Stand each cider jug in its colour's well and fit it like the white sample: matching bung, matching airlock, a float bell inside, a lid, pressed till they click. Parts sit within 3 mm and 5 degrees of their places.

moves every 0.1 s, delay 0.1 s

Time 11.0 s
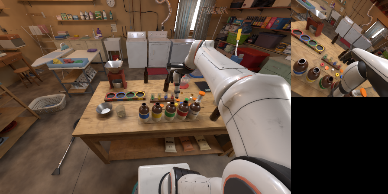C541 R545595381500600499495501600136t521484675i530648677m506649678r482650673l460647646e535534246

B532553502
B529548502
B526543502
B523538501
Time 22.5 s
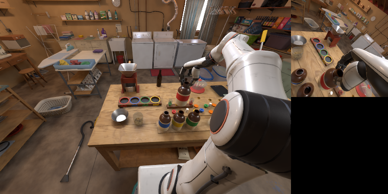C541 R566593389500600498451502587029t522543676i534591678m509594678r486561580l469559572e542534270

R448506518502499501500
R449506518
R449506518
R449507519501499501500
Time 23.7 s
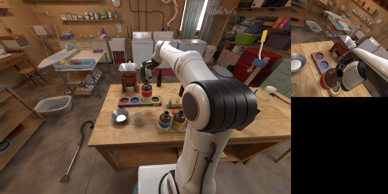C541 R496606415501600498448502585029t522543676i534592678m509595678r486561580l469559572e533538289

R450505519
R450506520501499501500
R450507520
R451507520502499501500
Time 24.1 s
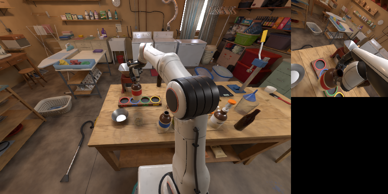C541 R474610423501600498447502585029t522543676i534592678m509595678r486561580l469559572e525544301

R452506519
R454507518
R461511516501499501500
R469517513t501534487m500479491
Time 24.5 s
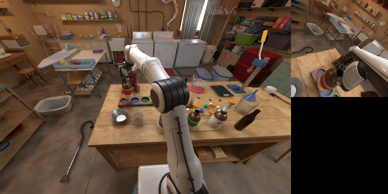C541 R453615431501600499446502584029t522543676i534592678m509595678r486561580l469559572e515554313

R478522510
R487525506502500501500
R495522503
R500515501
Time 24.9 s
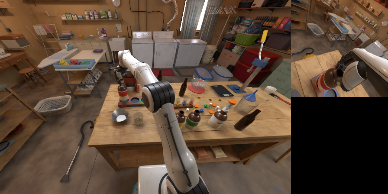C541 R443626434501600499445501584029t521543676i534591678m509595678r486561580l469559572e511559316

R502507500
R502502500
R502499500
R502498499
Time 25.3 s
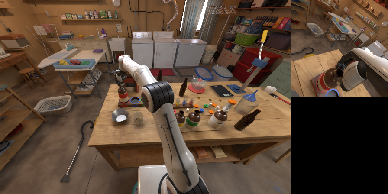C541 R443630435500600500445500584029t521543676i534591678m509595678r486561580l469559572e511559317

hold
hold
hold
hold
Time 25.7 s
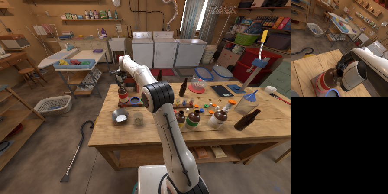C541 R443630435500600500445500584029t521543676i534591678m509595678r486561580l469559572e511559317

R502496499
R503496499
R503496498
hold
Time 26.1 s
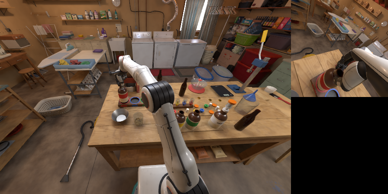C541 R443630435500600500445500584029t521543676i534591678m509595678r486561580l469559572e511558316

R502496499
hold
hold
hold
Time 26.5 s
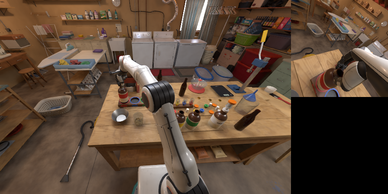C541 R444630435500600500445500584029t521543676i534591678m509595678r486561580l469559572e511558316

hold
hold
R501500497502500500500
R501503495504500500500
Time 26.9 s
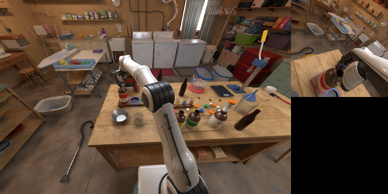C541 R444630435500600500445500584029t521543676i534591678m509595678r486561580l469559572e511558316

R501506495
R501507497
R501510499
R501510500t503534487
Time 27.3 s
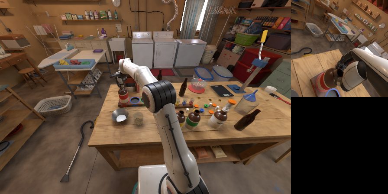C541 R444634434500600503445498584029t521543676i534591678m509595678r486561580l469559572e511557315

R502509499
R502507499501500500500
R501505498
R501504498
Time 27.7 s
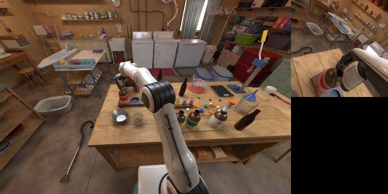C541 R444640434500600503445497584029t522543676i534591678m509595678r486561580l469559572e511557315

hold
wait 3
R501499499
R501501499
hold
